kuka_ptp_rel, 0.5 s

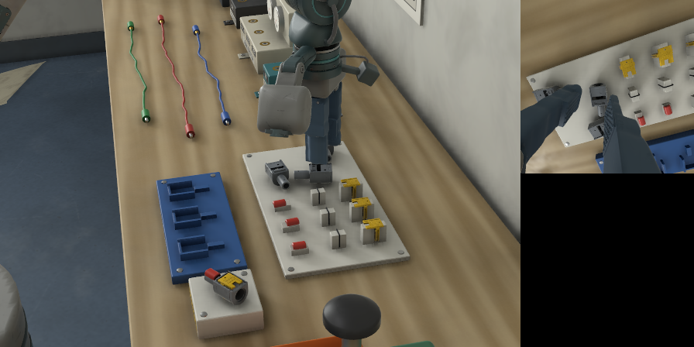R joints -23 33 87 0 61 -133, 584 235 66, 0 0 -100, -41 -91 0, 37. Torso joints 19. Base. Camera 525 -846 681, -2 86 -51, 100 0 -5

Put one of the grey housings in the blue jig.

PTP_REL {A1 0.23, A2 0.44, A3 0.49, A4 -0.07, A5 -1.18, A6 -18.38}
